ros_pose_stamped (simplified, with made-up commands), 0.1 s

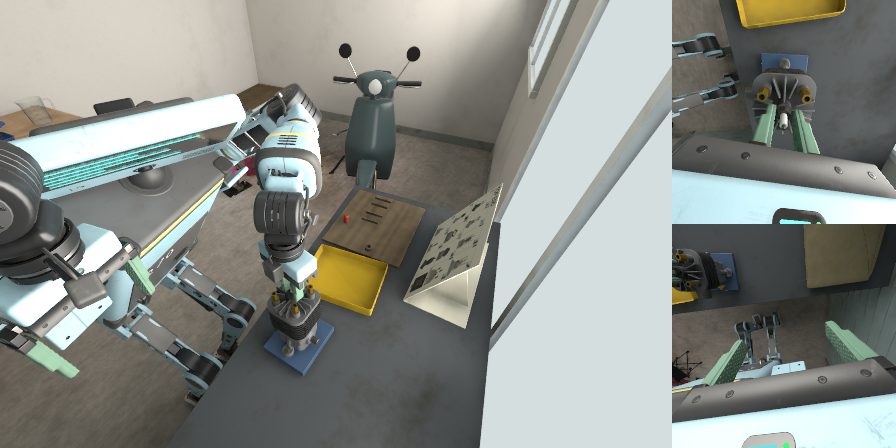R 336 -272 1125, 0 0 -100, 0 -100 0, 110. L 473 -46 960, 0 0 -100, 92 -39 0, 24. Base. Camera 677 -371 1484, -24 70 -67, 95 33 0
right_pose: {position: {x: 0.3357, y: -0.2720, z: 1.1252}, orientation: {x: -1.000, y: 0.000, z: 0.000, w: 0.000}}
right_gripper: {position: 0.1100}
left_pose: {position: {x: 0.4727, y: -0.0460, z: 0.9598}, orientation: {x: -0.834, y: -0.552, z: -0.001, w: 0.000}}
left_gripper: {position: 0.0240}
base: {forward: 0.0000, left: 0.0000, turn_left: 0.000}

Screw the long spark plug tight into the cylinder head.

right_pose: {position: {x: 0.3356, y: -0.2721, z: 1.1253}, orientation: {x: -1.000, y: 0.000, z: 0.000, w: 0.000}}
left_pose: {position: {x: 0.4726, y: -0.0462, z: 0.9602}, orientation: {x: -0.835, y: -0.550, z: -0.001, w: 0.000}}
left_gripper: {position: 0.0130}
base: {forward: 0.0000, left: 0.0001, turn_left: 0.000}
